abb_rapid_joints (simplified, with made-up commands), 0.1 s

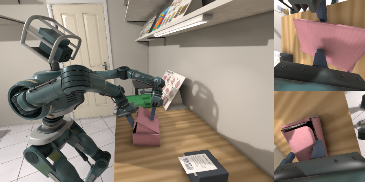R joints 112 16 -119 109 -97 62 3, 454 -30 81, 34 2 -94, -94 -2 -34, 0. L joints 96 10 -105 50 -48 76 35, 564 2 111, -18 -44 -88, -7 90 -43, 0. Torso joints 325. Base. Camera 591 -708 500, -14 94 -30, 99 14 -5
T_ROB_R: MoveAbsJ [112.3,16.4,-118.8,108.7,-97.3,61.8,2.6], v10, fine, tool0;
T_ROB_R: g_MoveTo 0.0;
T_ROB_L: MoveAbsJ [95.8,9.9,-105.4,50.1,-48.3,76.2,35.0], v10, fine, tool0;
T_ROB_L: g_MoveTo 0.0;
Set_torso [324.8];
Set_base [0.0,0.0,0.0];

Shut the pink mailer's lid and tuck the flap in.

T_ROB_R: MoveAbsJ [115.5,18.8,-118.2,115.5,-99.1,63.1,7.3], v300, fine, tool0;
T_ROB_R: g_MoveTo 14.0;
T_ROB_L: MoveAbsJ [94.7,9.8,-106.1,50.7,-48.7,75.8,34.9], v150, fine, tool0;
Set_torso [323.8];
Set_base [-0.1,0.0,0.0];
